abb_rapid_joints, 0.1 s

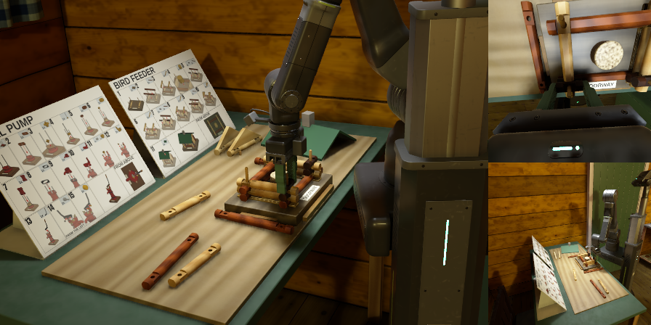R joints -101 33 125 0 22 34, 71 289 93, 0 0 -100, 92 -39 0, 49. Torso joints 443. Base. Camera -1163 256 669, 92 10 -39, 8 -100 -6
MoveAbsJ [-100.7,33.5,124.9,0.0,21.7,33.5], vmax, fine, tool0;
g_MoveTo 49.0;
Set_torso [443.4];
Set_base [0.0,0.0,0.0];

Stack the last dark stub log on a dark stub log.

MoveAbsJ [-100.8,33.5,125.0,0.0,21.6,33.5], vmax, fine, tool0;
g_MoveTo 64.9;
Set_base [-0.1,0.0,0.0];
